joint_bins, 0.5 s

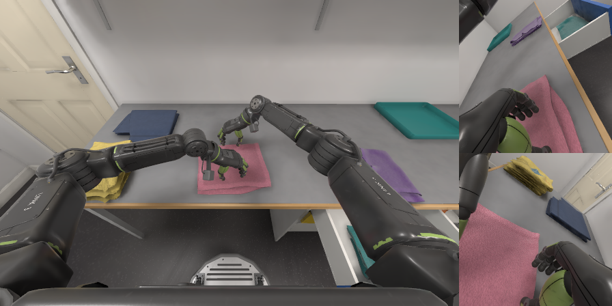R joints 74 10 -74 45 102 -65 -58, 602 -6 851, -1 2 -100, 13 99 2, 52, tips 15 13 124, 21 80 125, 4 80 125, -13 81 122, -27 83 109. L joints 69 32 -83 106 74 -52 -4, 424 -12 853, 1 -2 -100, -24 97 -2, 58, tips 15 -10 124, 21 -83 126, 4 -83 125, -12 -84 122, -27 -86 109. Torso joints 388. Base. Head 0 49. Camera 102 1 1354, 66 0 -75, 0 -100 0

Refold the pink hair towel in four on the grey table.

126 116 131 104 132 123 105 138 128 128 128 128 128 128 128 128 128 128 128 128 128 128 128 127 126 121 123 131 137 118 154 128 128 128 128 128 128 128 128 128 128 128 128 128 128 128 127 128 128 128 128 128
